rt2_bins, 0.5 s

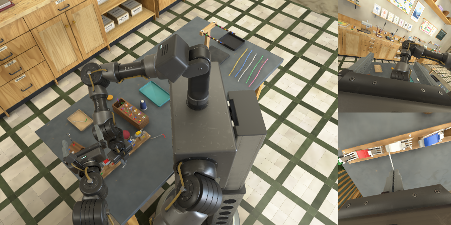R 376 -90 81, 0 1 -100, -71 -71 -1, 2. L 447 15 489, 35 -94 -7, -92 -35 17, 110. Base. Camera 133 531 1292, 1 -60 -80, -100 4 -4

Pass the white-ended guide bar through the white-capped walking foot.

0 135 121 128 128 128 128 255 128 128 128 128 128 128 0 128 128 128
